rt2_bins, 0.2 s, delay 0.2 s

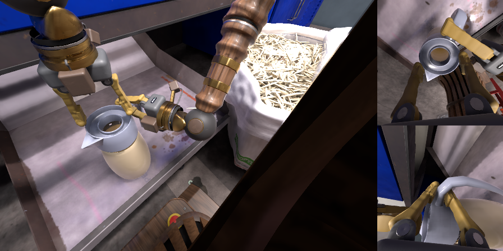R 458 -147 490, 92 38 -7, -4 -10 -99, 6. L 418 -92 529, 7 0 -100, -41 -91 -3, 78. Camera 137 -55 754, 44 -46 -77, -71 -70 1

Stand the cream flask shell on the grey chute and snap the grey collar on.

0 128 128 128 128 128 128 254 127 128 128 128 128 128 56
